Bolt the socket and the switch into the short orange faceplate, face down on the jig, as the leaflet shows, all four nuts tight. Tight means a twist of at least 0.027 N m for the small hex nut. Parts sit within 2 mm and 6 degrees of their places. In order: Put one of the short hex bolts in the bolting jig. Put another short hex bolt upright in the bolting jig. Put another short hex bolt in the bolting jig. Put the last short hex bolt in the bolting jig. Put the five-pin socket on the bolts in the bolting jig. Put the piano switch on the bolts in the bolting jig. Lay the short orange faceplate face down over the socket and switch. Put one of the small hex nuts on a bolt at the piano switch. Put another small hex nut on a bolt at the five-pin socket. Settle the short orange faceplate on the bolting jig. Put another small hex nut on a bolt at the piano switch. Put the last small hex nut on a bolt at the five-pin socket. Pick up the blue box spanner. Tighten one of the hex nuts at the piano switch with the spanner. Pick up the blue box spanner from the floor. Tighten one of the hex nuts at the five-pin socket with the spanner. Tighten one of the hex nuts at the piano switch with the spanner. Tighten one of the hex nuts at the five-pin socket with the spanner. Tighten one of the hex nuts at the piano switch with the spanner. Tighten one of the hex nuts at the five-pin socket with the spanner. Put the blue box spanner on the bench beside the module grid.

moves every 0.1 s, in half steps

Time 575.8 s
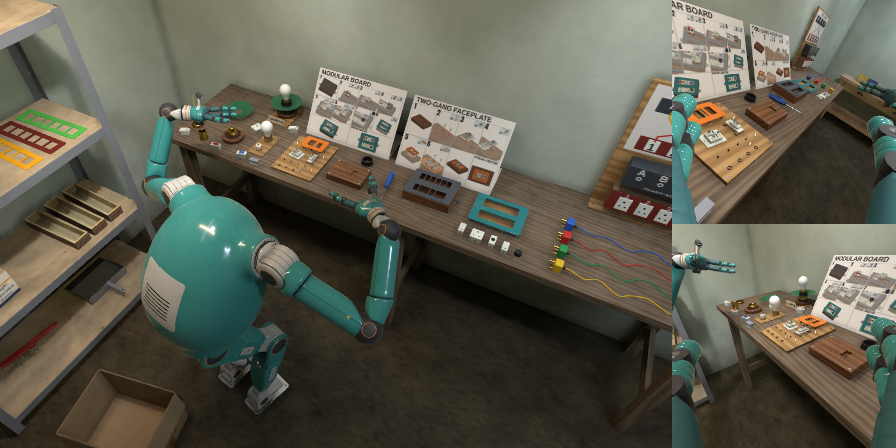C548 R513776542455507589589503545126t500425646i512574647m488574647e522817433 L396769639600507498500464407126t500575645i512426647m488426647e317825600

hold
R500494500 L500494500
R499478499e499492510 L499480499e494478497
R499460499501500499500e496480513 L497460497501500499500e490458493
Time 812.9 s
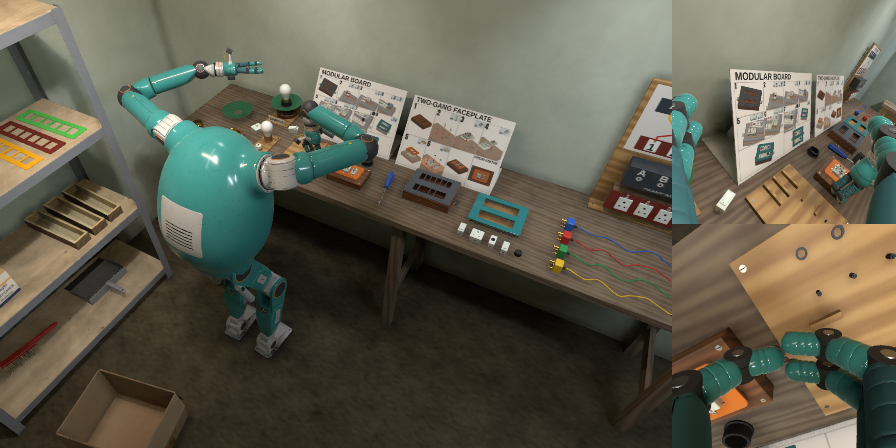C548 R476820638503600501441501581000t500491630i512506630m488508631e525765582 L420754702598508517518464408126t500575645i512426647m488426647e296762660

R576500467497428497500
R576500467497428497500
R578500467497430497500e528476433
R577500466497430497500
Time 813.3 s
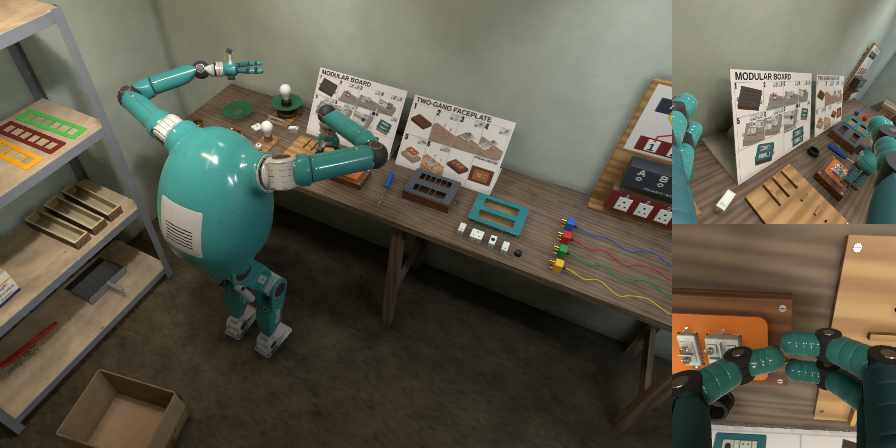C548 R495821630504600501406503534000t500491630i512506630m488508631e532761568 L420754702598508517518464408126t500575645i512426647m488426647e296762660

R577500466496428496500
R574506468496430496500
R569514471497436497500
R553520479499450499500
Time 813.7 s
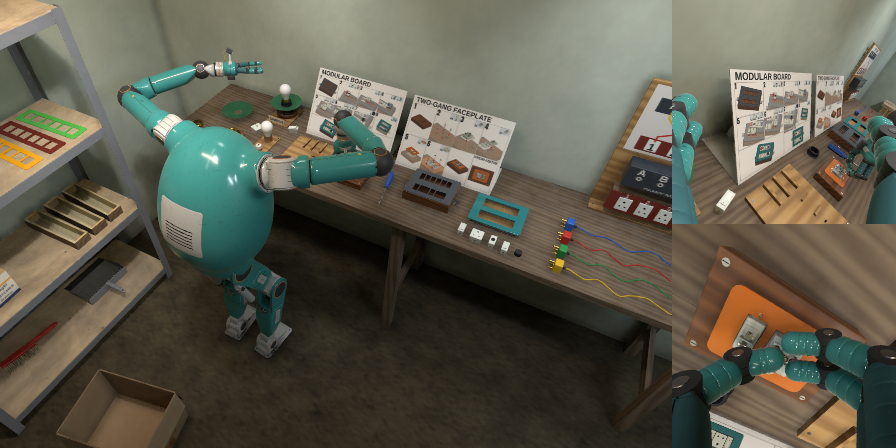C548 R511822623505600501401505485000t500491630i512506630m488508631e536758555 L420754702598508517518464408126t500575645i512426647m488426647e296762660

R529526489499474499500
R508522497499490499500
R500510500
hold
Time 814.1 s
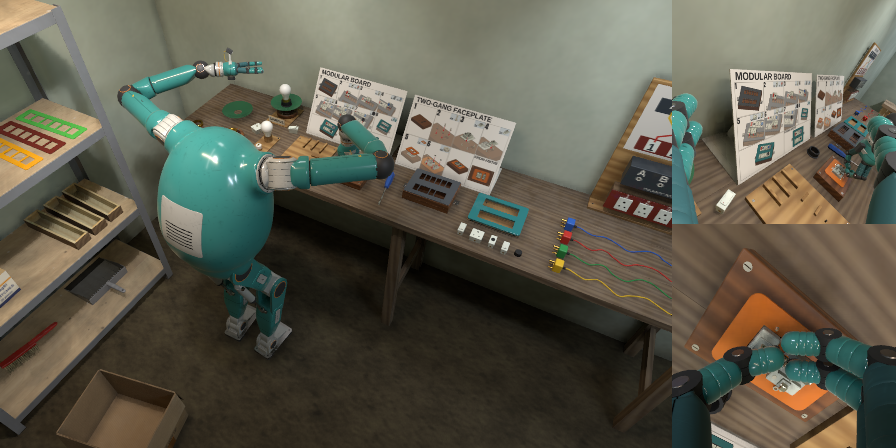C548 R513826623505600501403505477000t500491630i512506630m488508631e536759552 L420754702598508517518464408126t500575645i512426647m488426647e296761660

hold
R507508481
R515516467
R512516476
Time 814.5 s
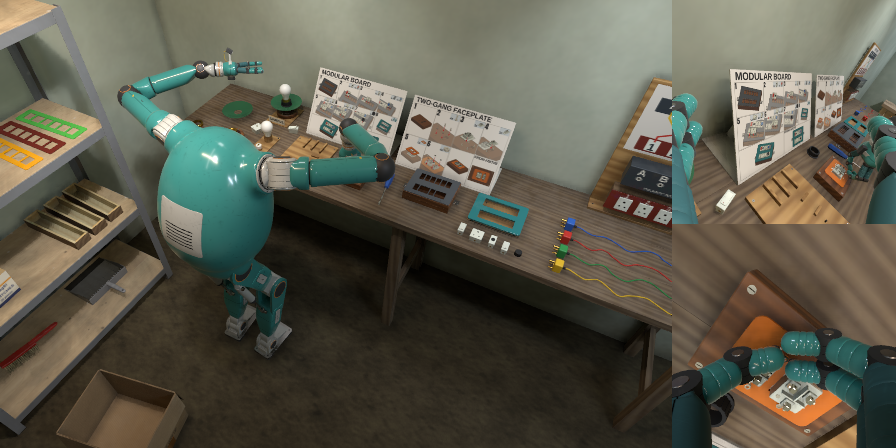C548 R515828618506600501403506477000t500491630i512506630m488508631e536759549 L420754702598508517518464408126t500575645i512426647m488426647e296761660

R506510494
R500508503
R502504504
hold
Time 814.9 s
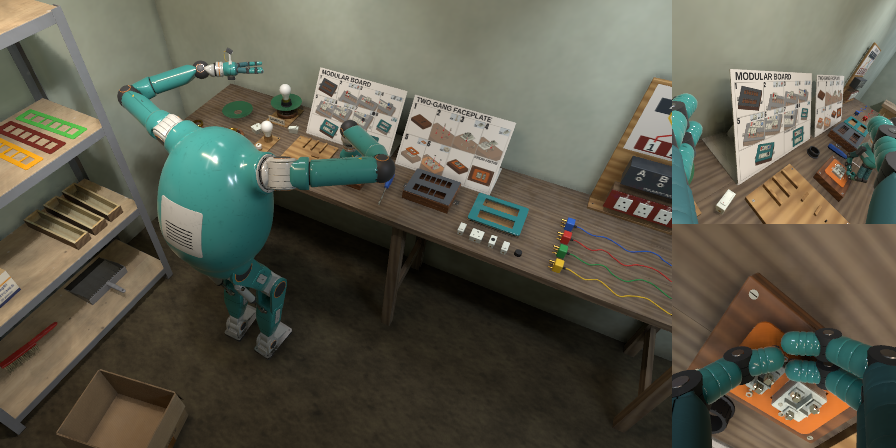C548 R516829619505600501403506477000t500491630i512506630m488508631e536760548 L420754702598508517518464408126t500575645i512426647m488426647e296761660

hold
hold
R499502501
hold
hold
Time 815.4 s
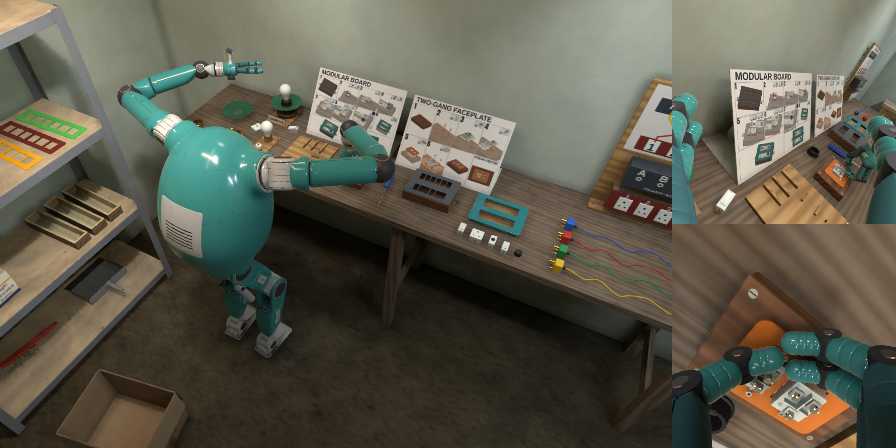C548 R515830619505600501403505477000t500491630i512506630m488508631e536760548 L420754702598508517518464408126t500575645i512426647m488426647e296761660

hold
R501500501
hold
hold
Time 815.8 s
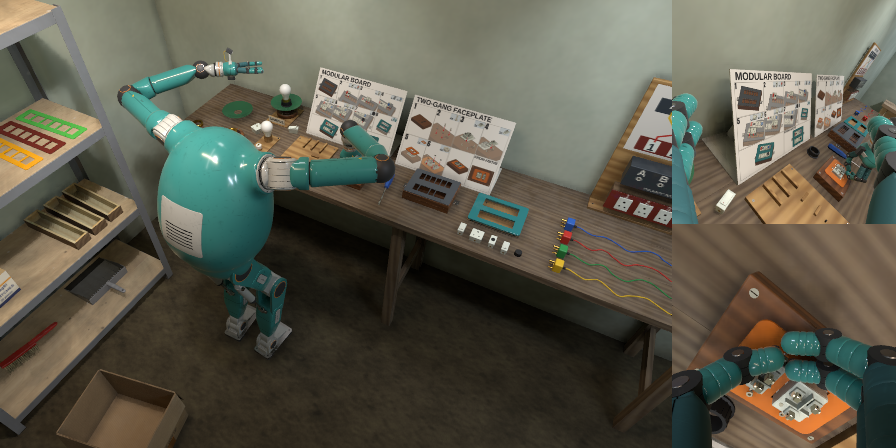C548 R516830619505600501403505477000t500491630i512506630m488508631e536760548 L420754702598508517518464408126t500575645i512426647m488426647e296761660

hold
Rm500499499
Rt500499500m500499500
Rt500498500i500502500m500502500
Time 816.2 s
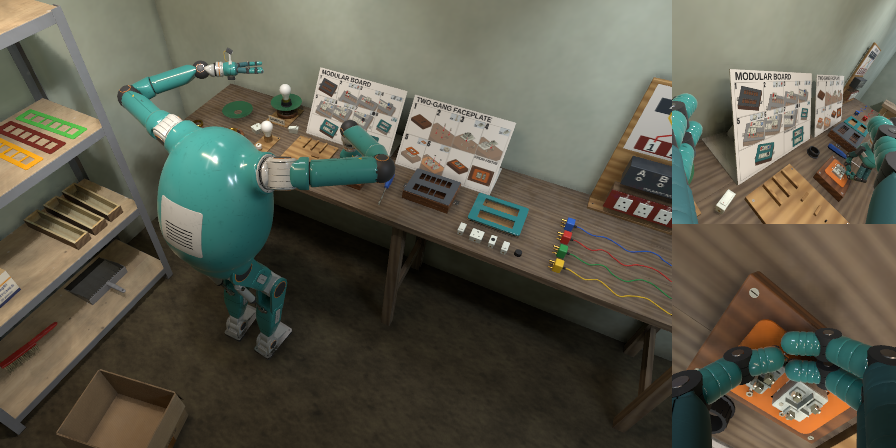C548 R516830619505600501403506477000t500491630i512506630m488508631e536760548 L420754702598508517518464408126t500575645i512426647m488426647e296761660

Rt500497500i500503500m500503500
Ri500503500
Ri500503500
hold
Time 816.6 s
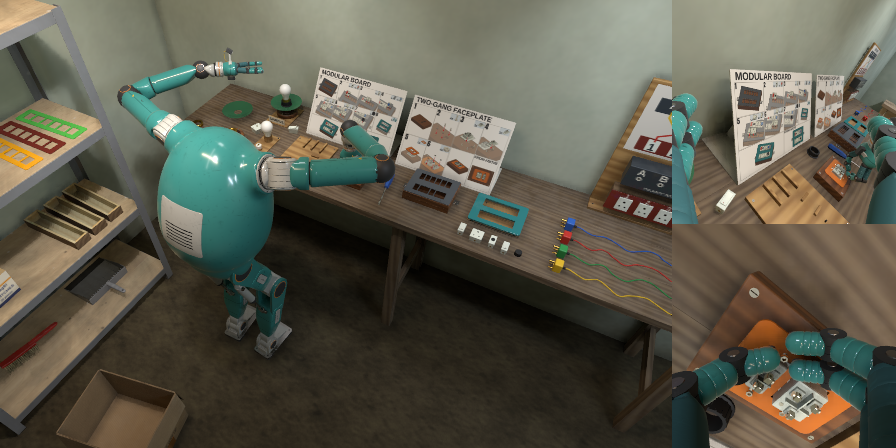C548 R516830619505600501403506477005t500488630i512510630m488511631e536760548 L420754702598508517518464408126t500575645i512426647m488426647e296761660

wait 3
R500498500m500500499
R500492500
R499486499
R499482499
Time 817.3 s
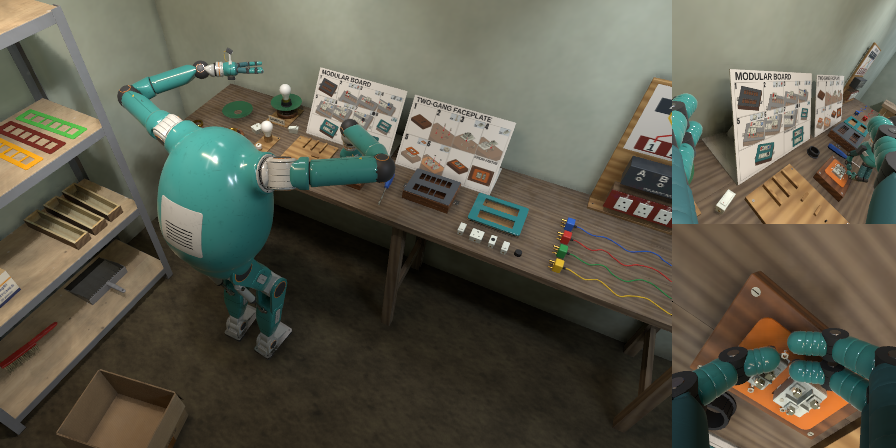C548 R516828619506600501403506477005t500488630i512511630m488511630e536759548 L420754702598508517518464408126t500575645i512426647m488426647e296761660

R499478499
R500476500
R500484500
hold
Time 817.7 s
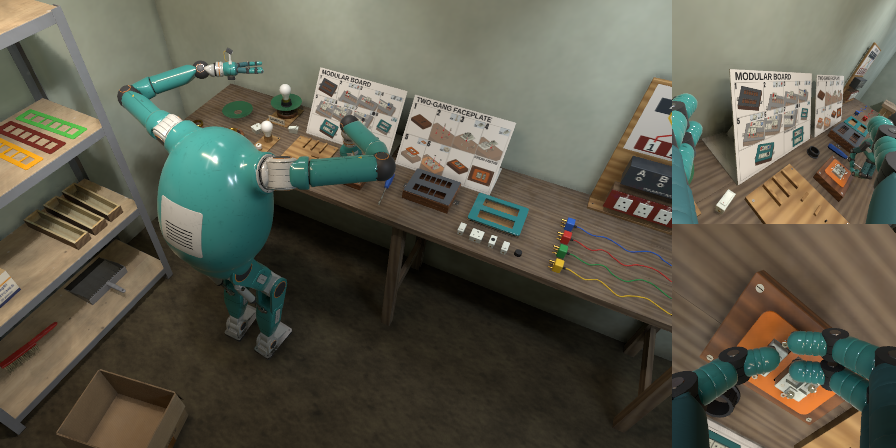C548 R515824619505600501403506477005t500488630i512511630m488511630e536757548 L420754702598508517518464408126t500575645i512426647m488426647e296761660

hold
R494490503503500500500t500496499i500504500m500504500
R485480507506500500500
R454480520510500498500t500496500e499492516
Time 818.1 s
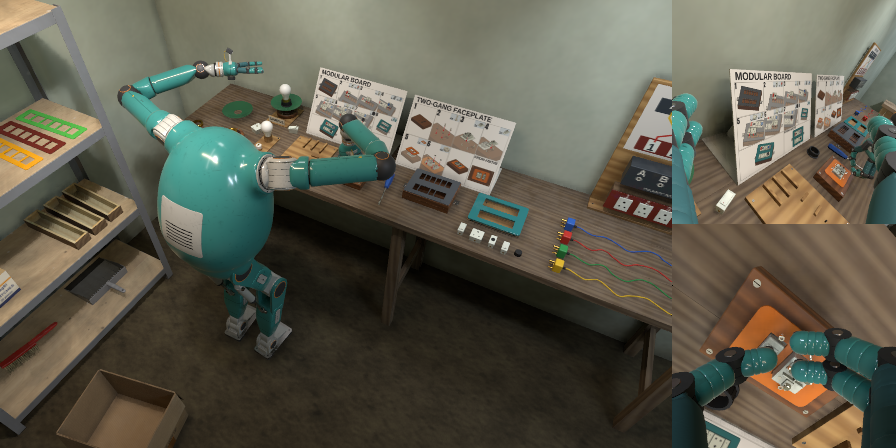C548 R514822619505600502403506477009t500487629i512512630m488512630e536756548 L420754702598508517518464408126t500575645i512426647m488426647e296761660

R424486533516498498500
R406490541521498498500
R399494542523498499500
R395494544521496501500
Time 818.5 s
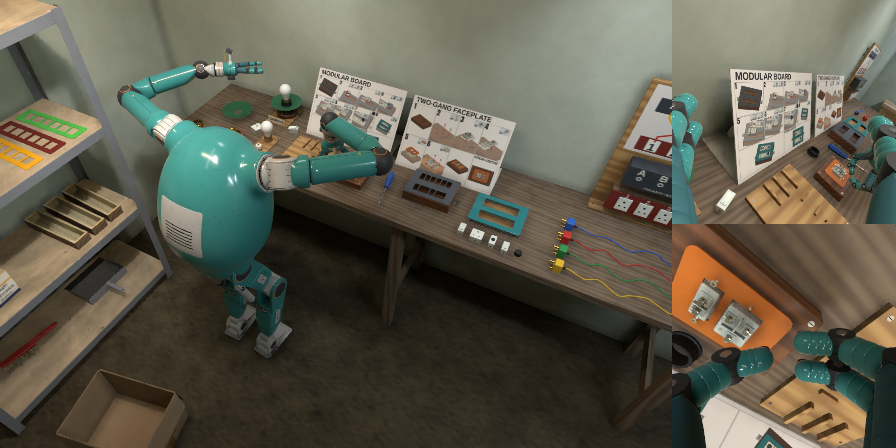C548 R495819628507598517403511477014t500484630i512514630m488515630e535759557 L420754702598508517518464408126t500575645i512426647m488426647e296761660

R396496545517498500500
R398500546507498501500
R397500548497498503500
R397502548487498505500e438510615
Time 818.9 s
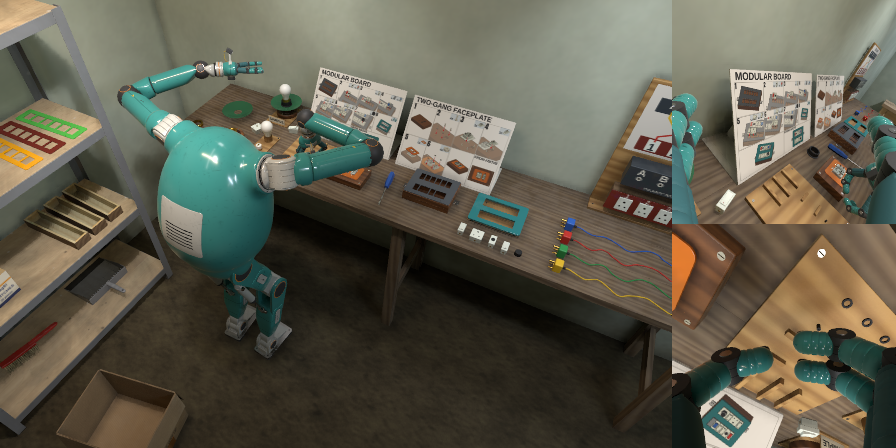C548 R475819637506597524404512477014t500484630i512514630m488515630e527765578 L420754702598508517518464408126t500575645i512426647m488426647e296761660

R397506548480498506500
R398508549476498505500
R401514549476498505500
R418534540482498505500
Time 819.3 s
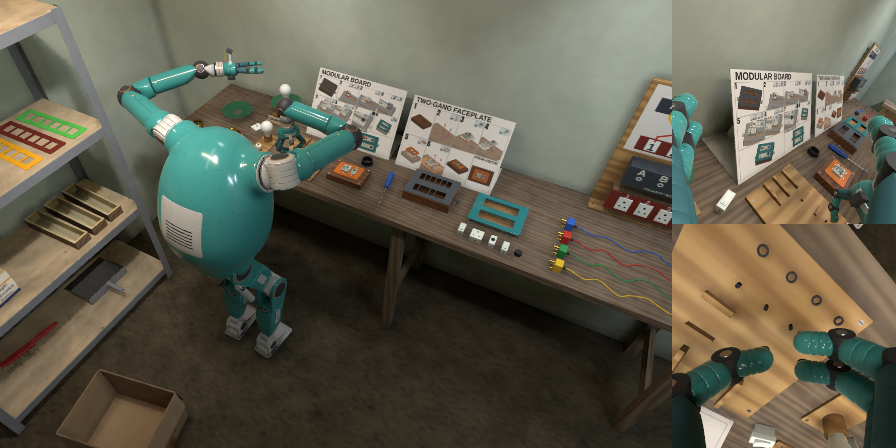C548 R450821648502600506404504474014t500484630i512514630m488515630e509766601 L420754702598508517518464408126t500575645i512426647m488426647e296761660

R441554527487500505500
R471552513494500503500
R492538506499500501500
R501520501
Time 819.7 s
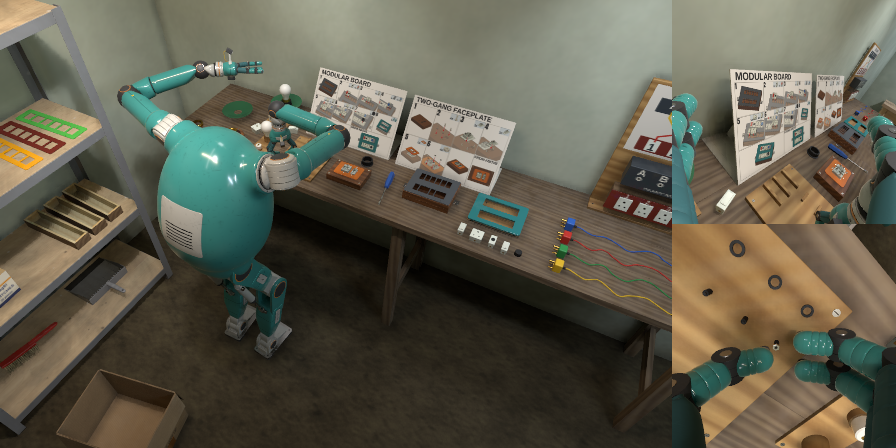C548 R441831652500600500404500474014t500484630i512514630m488515630e501772607 L420754702598508517518464408126t500575645i512426647m488426647e296761660

hold
hold
hold
R503510503500498500500t500502499
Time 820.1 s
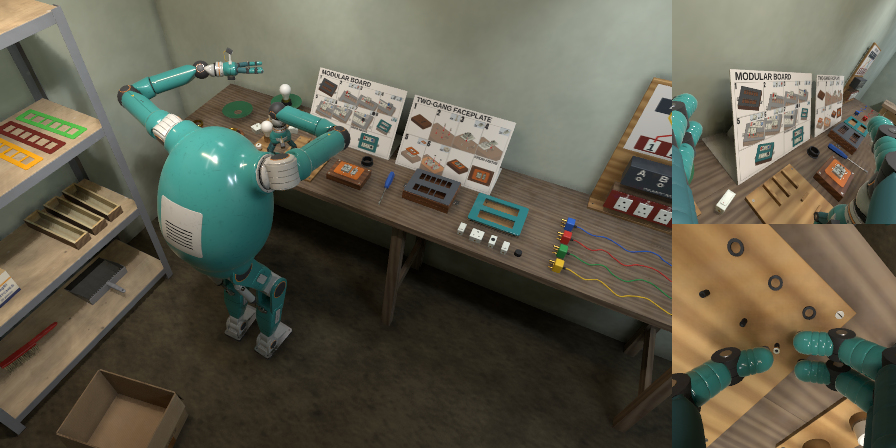C548 R442832652500600500404500473014t500484630i512514630m488515630e501773607 L420754702598508517518464408126t500575645i512426647m488426647e296761660

R506520503500496500500i500499500m500499500
R504520501i500499500
R501514501500498500500
R499508501t500501500
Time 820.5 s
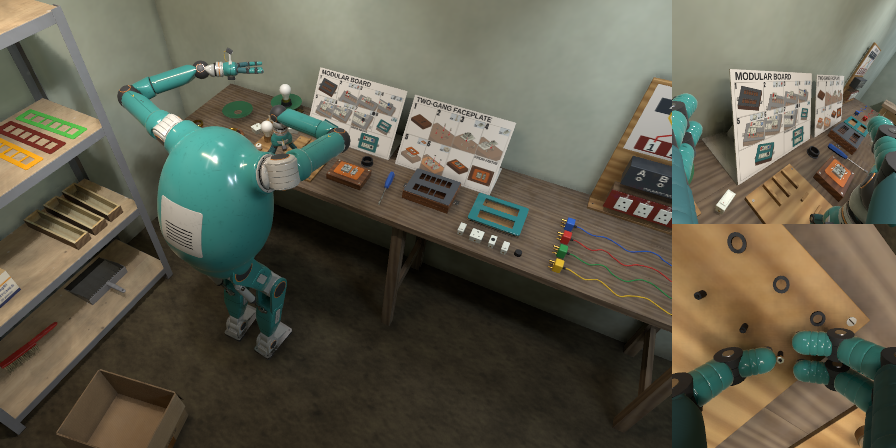C548 R442835652500600500404500471011t500486629i512514630m488514630e501775606 L420754702598508517518464408126t500575645i512426647m488426647e296761660

hold
R500500500
hold
hold
Ri500499500m500499500
hold
hold
hold
Rt500501500i500499500m500499500
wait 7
R501500501
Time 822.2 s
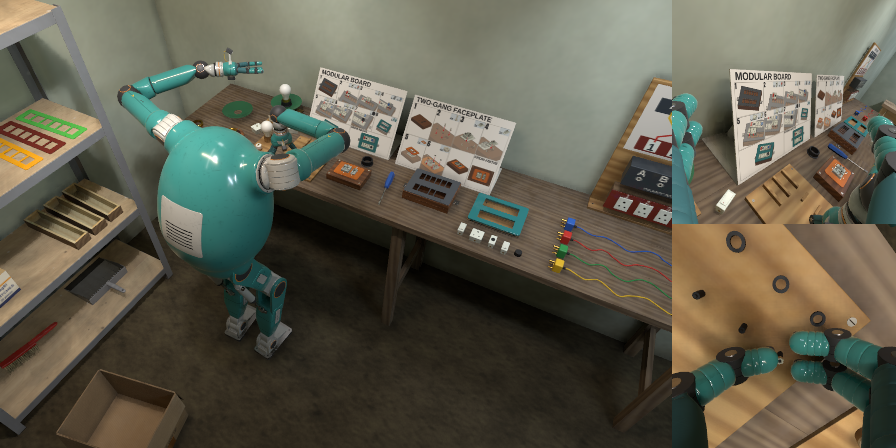C548 R442836652500600500404500471008t500487629i512512630m488512630e501775606 L420754702598508517518464408126t500575645i512426647m488426647e296761660

hold
R503500500
hold
R500500500
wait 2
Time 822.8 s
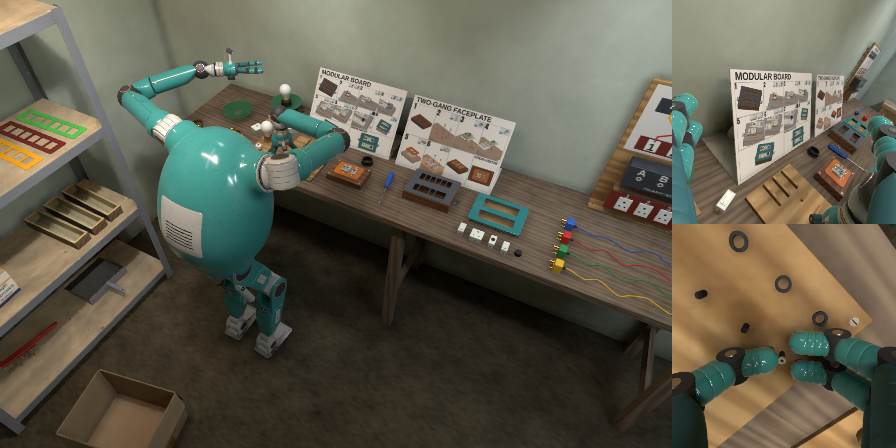C548 R443836652500600500404500471008t500487629i512512630m488512630e501775606 L420754702598508517518464408126t500575645i512426647m488426647e296761660

hold
R501500501
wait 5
R501498499
hold
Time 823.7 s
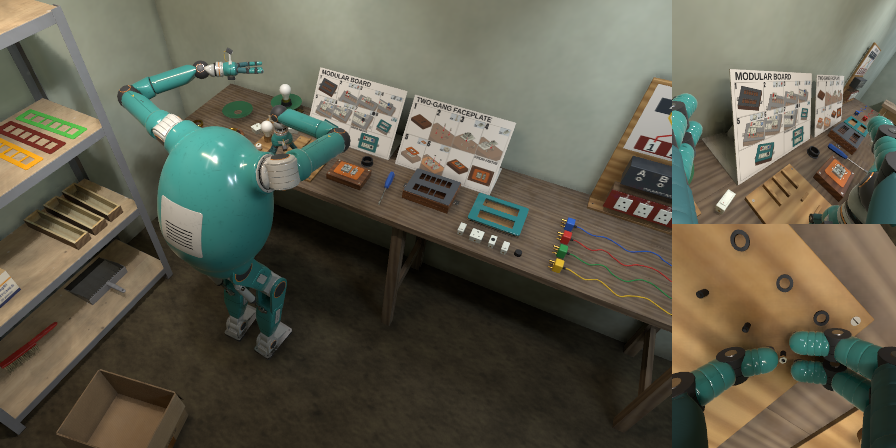C548 R443835652500600500404500471008t500487629i512512630m488512630e501775606 L420754702598508517518464408126t500575645i512426647m488426647e296761660

R500500500
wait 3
R501500501
hold
hold
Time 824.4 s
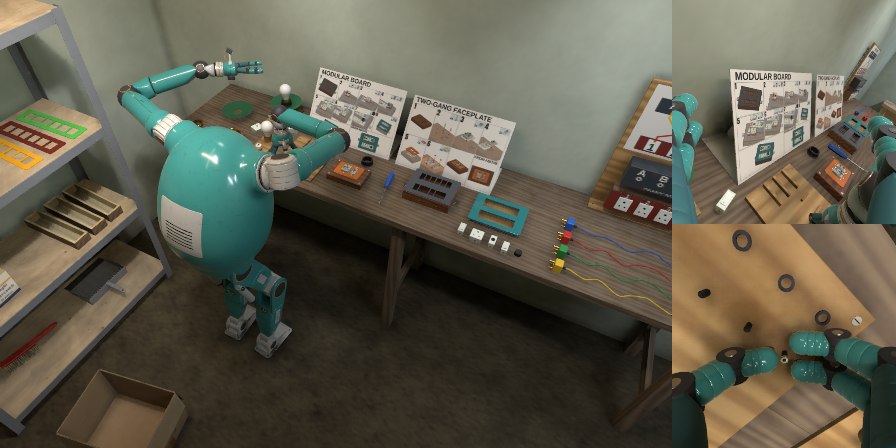C548 R443835653500600500404500471008t500487629i512512630m488512630e501775606 L420754702598508517518464408126t500575645i512426647m488426647e296761660

hold
Rt500504501i500496501m500496501
hold
Rt500504500i500495500m500495500
Rt500504500i500495500m500494500
Rt500504500i500496500
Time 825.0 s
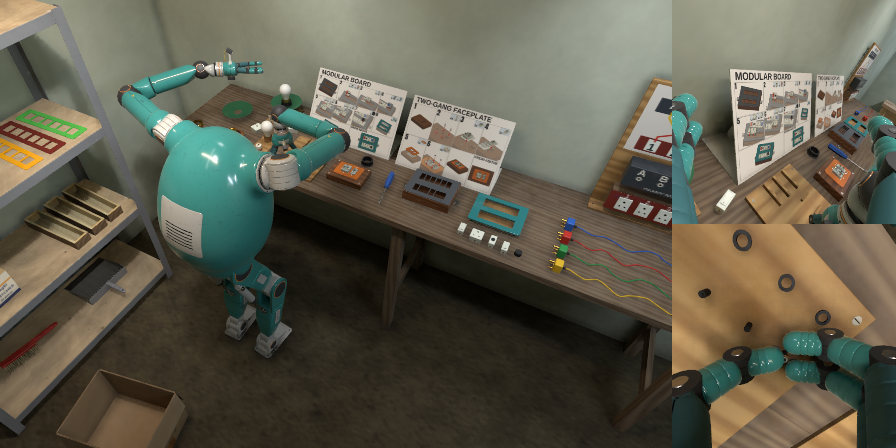C548 R443835653500600500404500471000t500491630i512508631m488508631e501775606 L420754702598508517518464408126t500575645i512426647m488426647e296761660

Rt500500499i500500499m500499499
Ri500501499
hold
R500498500t500501499i500499500m500498499
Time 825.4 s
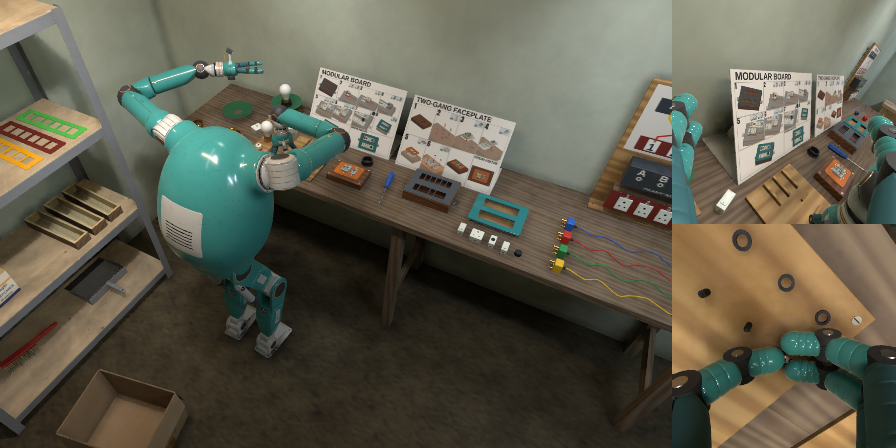C548 R443835653500600500404500471000t500491629i512506630m488508631e501775606 L420754702598508517518464408126t500575645i512426647m488426647e296761660

R500496500
R500490500
R500486500
R499482501
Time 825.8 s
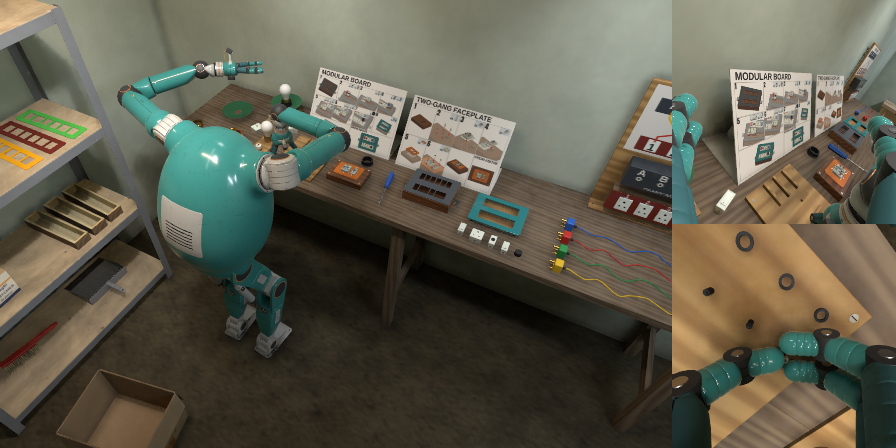C548 R443834653500600500404500471000t500491629i512505630m488507631e502774606 L420754702598508517518464408126t500575645i512426647m488426647e296761660

R500480500
R499484499
R500492500
R500498500
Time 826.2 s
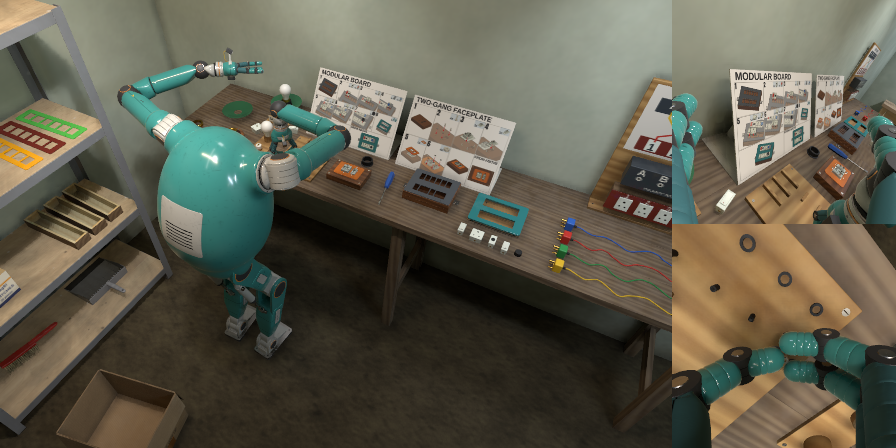C548 R443830653500600500404500471000t500491629i512505630m488507631e502772606 L420754702598508517518464408126t500575645i512426647m488426647e296761660

hold
hold
R500488500
R504472498
R527458489501502499500
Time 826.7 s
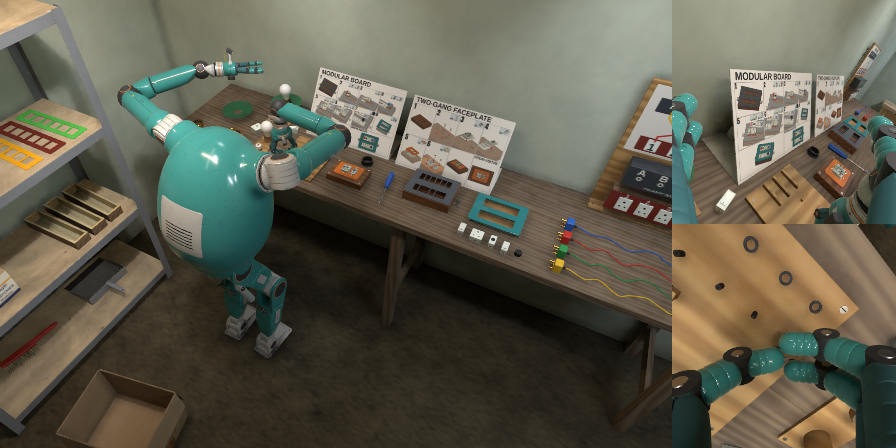C548 R443828653500600500404500471000t500491629i512505630m488507631e502771606 L420754702598508517518464408126t500575645i512426647m488426647e296761660

R553454476500504497500
R578468464500506494500
R594488457500508494500e568480437
R601498455500508494500
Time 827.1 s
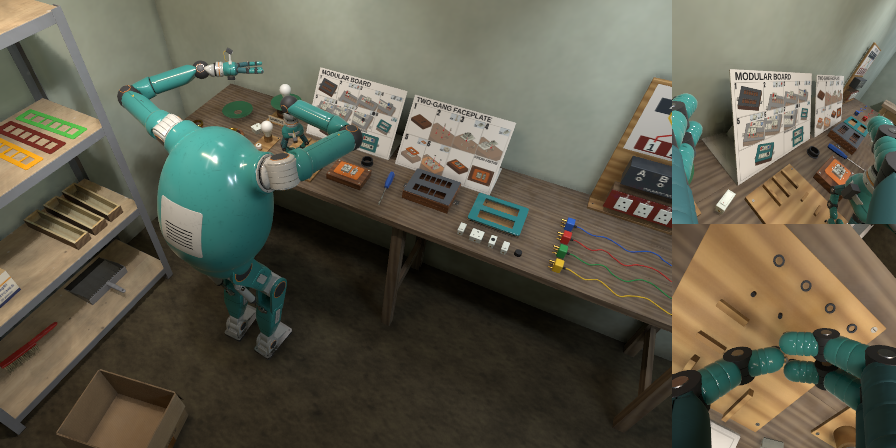C548 R459821646504600501403504476000t500491629i512505630m488507631e514766597 L420754702598508517518464408126t500575645i512426647m488426647e296761660

R601500455500508494500
R601500455500508494500
R601500455500508494500
R601500455501508493500
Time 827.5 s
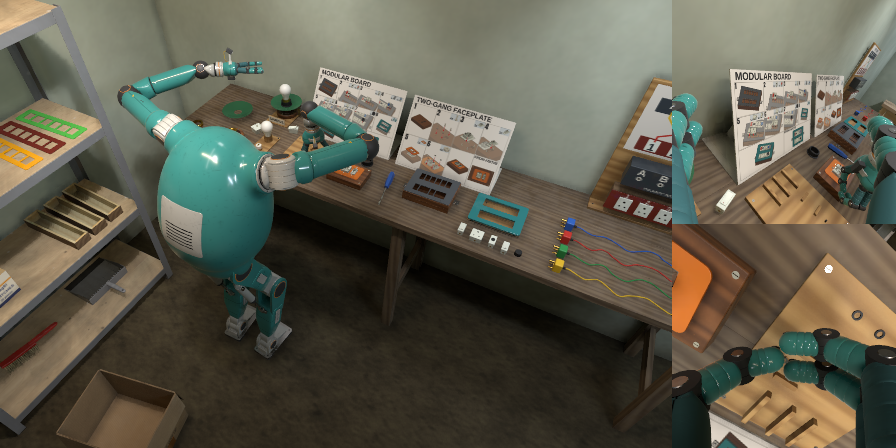C548 R479821637507600501402507481000t500491629i512505630m488507631e527763579 L420754702598508517518464408126t500575645i512426647m488426647e296762660

R599502457501508493500
R592508458500506494500
R580516463500506494500
R549524478
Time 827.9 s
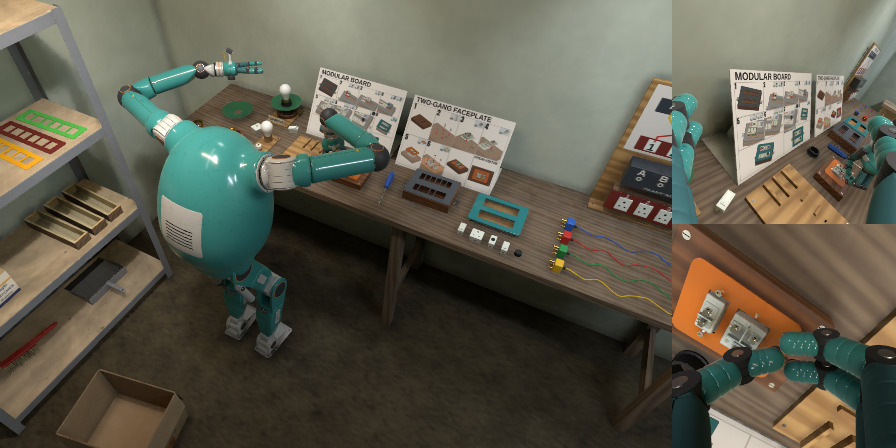C548 R502822627512599501402512487000t500491629i512505630m488507631e534761562 L420754702598508517518464408126t500575645i512426647m488426647e296762660

R521526492
R506518500
R500506500
hold
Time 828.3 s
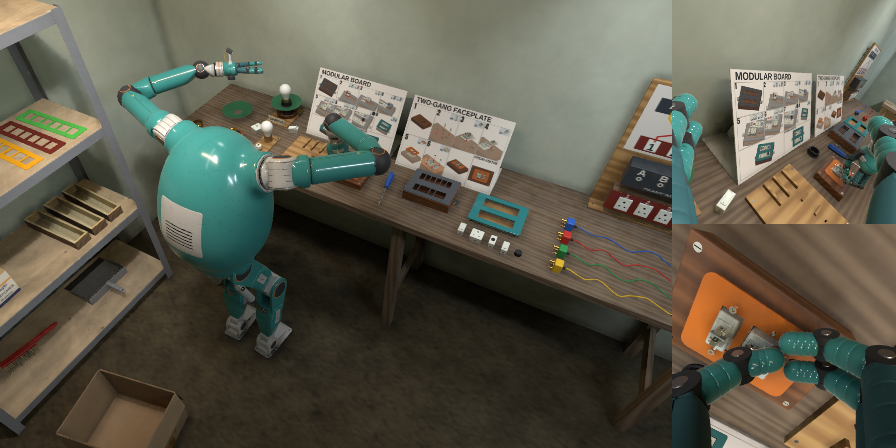C548 R504826626512599501402513487000t500491629i512505630m488507631e534762560 L420754702598508517518464408126t500575645i512426647m488426647e296761660

hold
hold
R510508487
R519514474
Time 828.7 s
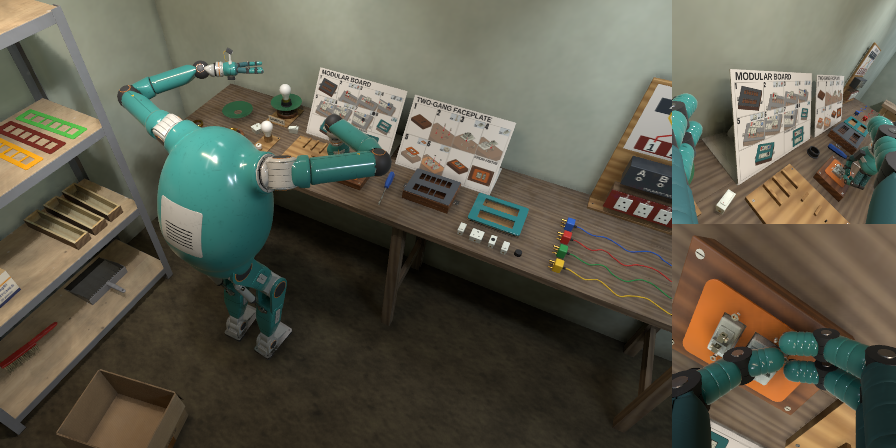C548 R506827624513599501402513487000t500491629i512505630m488507631e534762559 L420754702598508517518464408126t500575645i512426647m488426647e296761660

R515514481
R506510497
R503508503
R502504504
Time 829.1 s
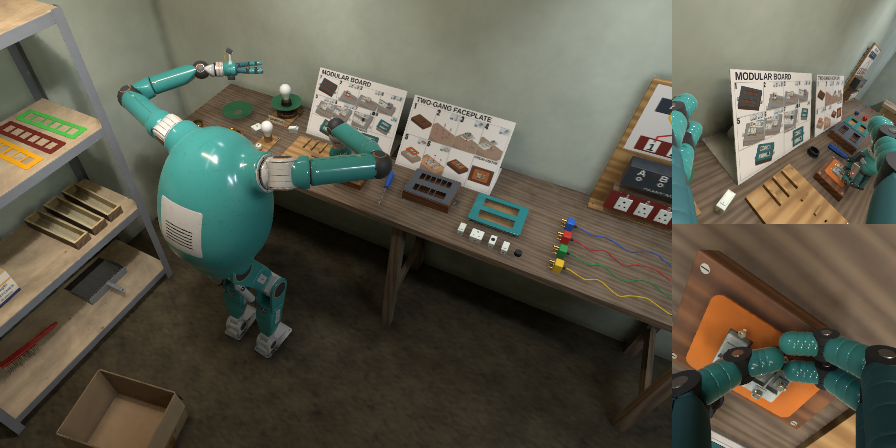C548 R507829623513599501402513487000t500491629i512505630m488507631e535763556 L420754702598508517518464408126t500575645i512426647m488426647e296761660

hold
R501500501
hold
hold
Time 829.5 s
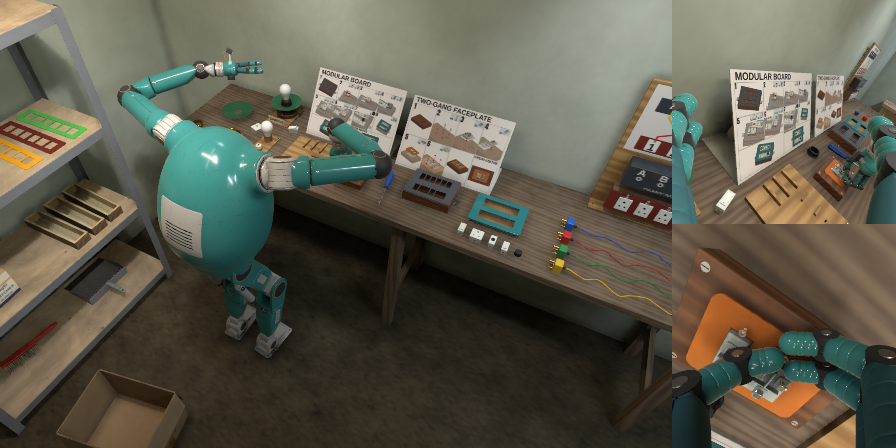C548 R507829623513599501402513487000t500491629i512505630m488507631e535763557 L420754702598508517518464408126t500575645i512426647m488426647e296761660

hold
R500502500
hold
hold
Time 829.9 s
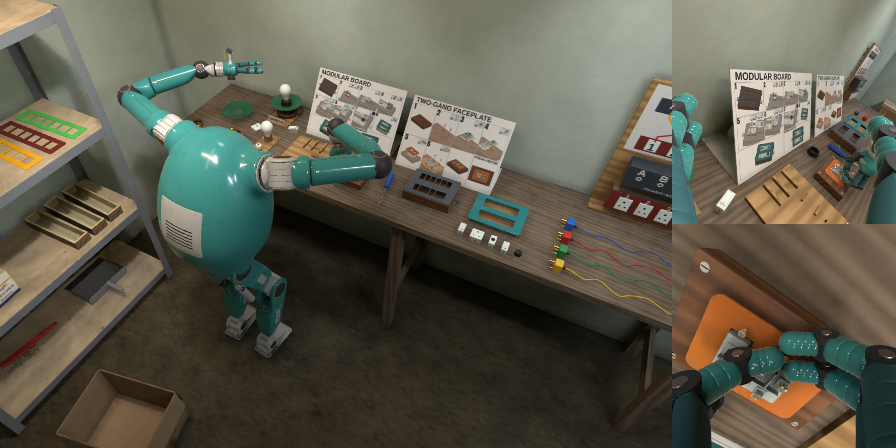C548 R507830623513599501402513487000t500491629i512505630m488507631e535763556 L420754702598508517518464408126t500575645i512426647m488426647e296761660

hold
hold
hold
R500502503
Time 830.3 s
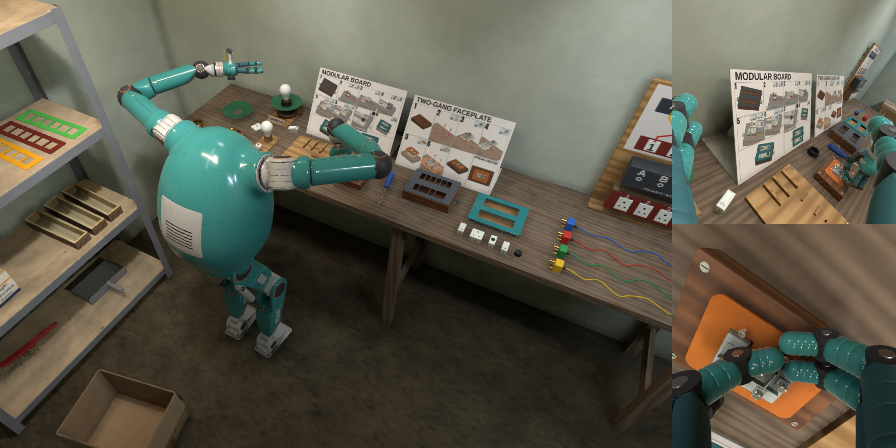C548 R507830623513599501402513487000t500491629i512505630m488507631e535763556 L420754702598508517518464408126t500575645i512426647m488426647e296761660

hold
R501500501
hold
hold
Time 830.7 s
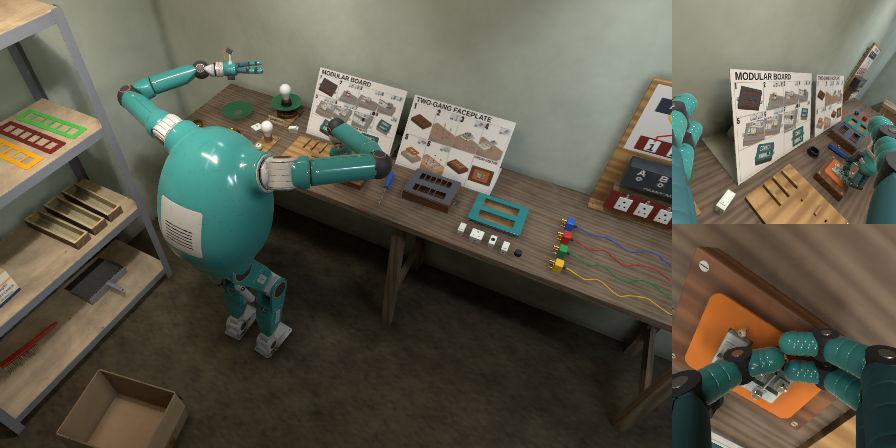C548 R507830623513599501402513487000t500491629i512505630m488507631e535763557 L420754702598508517518464408126t500575645i512426647m488426647e296761660

hold
hold
Rt500501500m500499500
Rt500499500i500501500m500501500
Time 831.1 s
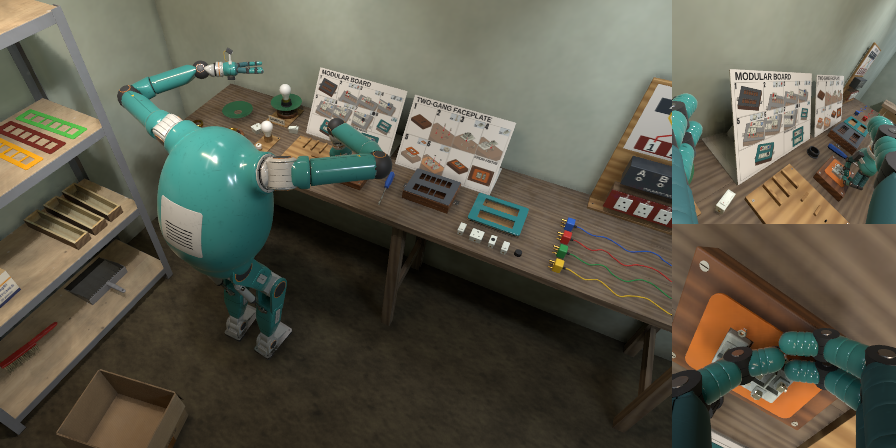C548 R507830623513599501402513487000t500492629i512505630m488507631e535763557 L420754702598508517518464408126t500575645i512426647m488426647e296761660

Rt500497500i500503500m500503500
hold
Rt500499500
hold
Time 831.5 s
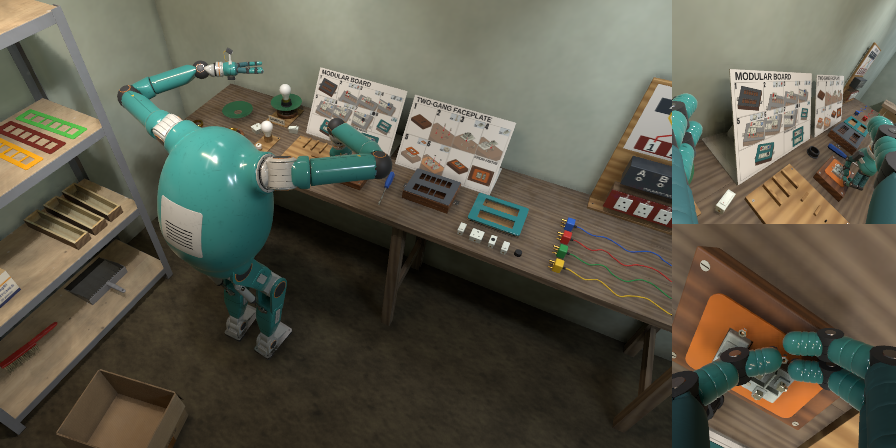C548 R508830623513599501402513487002t500490629i512508630m488510631e535763557 L420754702598508517518464408126t500575645i512426647m488426647e296761660

hold
hold
hold
R499498499
R499496499t500499501
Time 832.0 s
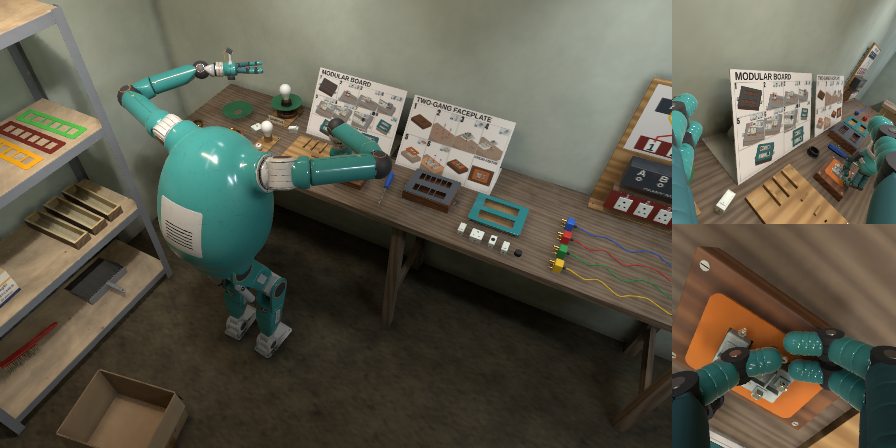C548 R507830623513599501402513487002t500490629i512508630m488510631e535763557 L420754702598508517518464408126t500575645i512426647m488426647e296761660

R500494500i500501500
R499492499i500502500
R500486497
R500482497
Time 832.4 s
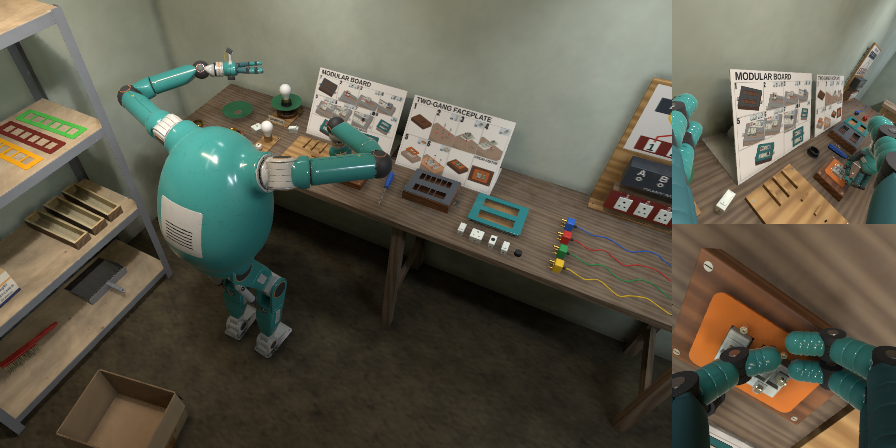C548 R507828623513599502402513487004t500489630i512509630m488510631e535762556 L420754702598508517518464408126t500575645i512426647m488426647e296761660

R499478499e501482499
R500476500
R500484500
hold
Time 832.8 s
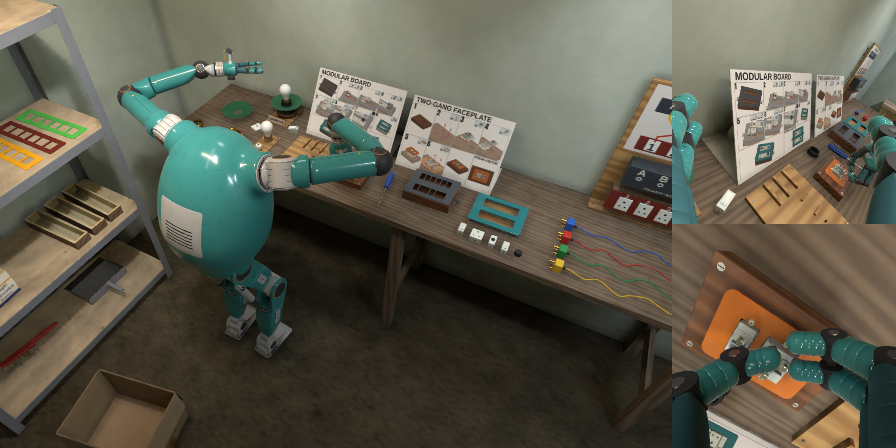C548 R507823623513599501402513487004t500489630i512510630m488510631e535759556 L420754702598508517518464408126t500575645i512426647m488426647e296761660

hold
R500492500 L511506494496500504500
R500482500 L522512485492500509500
R501472499 L532516478490500513500
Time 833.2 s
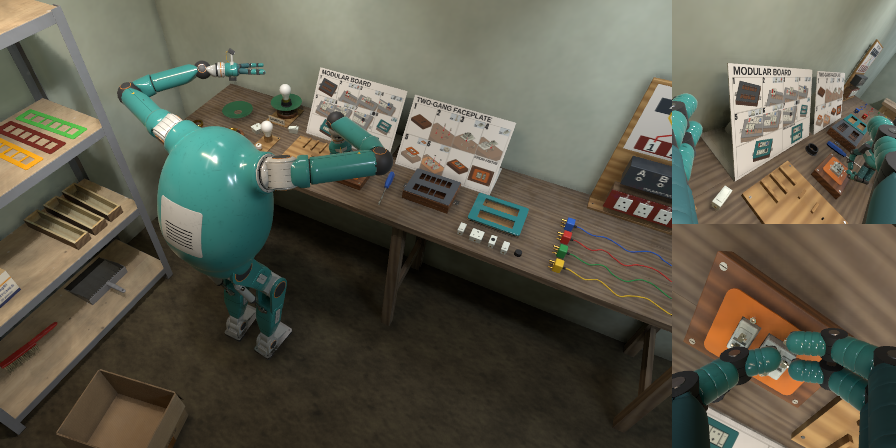C548 R507821623513599502402513487004t500489630i512510630m488510631e535758556 L422755701598511516520462409126t500575645i512426647m488426647e297757661

R501468499501502501500 L538520475489498517500e524436515
R501466499 L539520474488498519500e532450519
R504464496501502499500 L542522471484498520500e533468523
R507458493503506497500 L546524469484496523500
